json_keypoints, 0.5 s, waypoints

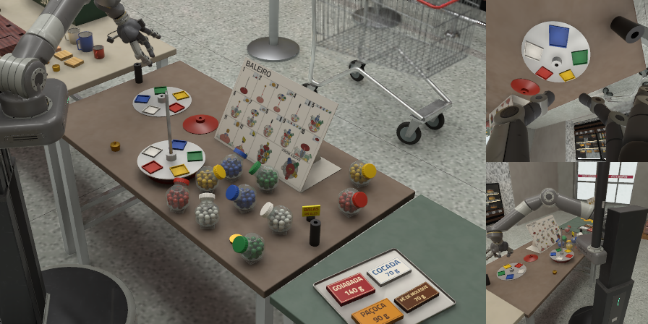R 421 649 186, 49 -5 -87, 16 99 4, 45, tips 0 -35 176, 30 124 158, 0 33 178, -30 125 157. Base. Camera 489 -1949 1493, 9 81 -58, 99 -12 -1
{"arm": {"points": [362.7, 654.6, 291.2, 415.7, 616.9, 185.2, 426.2, 680.8, 187.6], "thumb": [0.0, -35.2, 175.7], "index": [30.3, 123.8, 157.8], "middle": [0.0, 32.9, 178.2], "ring": [-30.3, 124.8, 156.7]}, "base": [0.0, 0.0, 0.000]}

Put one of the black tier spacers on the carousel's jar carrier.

{"arm": {"points": [333.0, 708.9, 263.2, 398.0, 709.3, 157.3, 370.1, 766.8, 159.8], "thumb": [0.0, -34.5, 175.8], "index": [30.3, 125.4, 157.1], "middle": [0.0, 33.2, 178.2], "ring": [-30.3, 125.1, 156.4]}}
